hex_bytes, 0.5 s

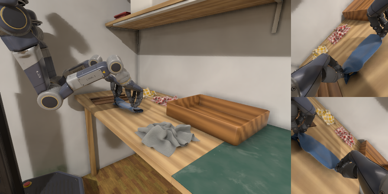R -67 252 768, -2 100 -1, 70 2 72, 0, tips 13 49 123, 22 50 125, 5 54 127, -13 47 121, -28 49 109. L -178 254 934, -2 100 -1, -90 -3 -43, 0, tips 15 -40 126, 21 -53 126, 8 -50 127, -12 -47 122, -28 -49 110. Base. Camera 1070, 0 27 96, 100 -1 0

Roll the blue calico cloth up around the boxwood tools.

7C794B75A8777F47EBFFF8008008008008008008008008008008008008008008007C66D276C79F7F981DFEB800800800800800800800800800800800800800800800800800800
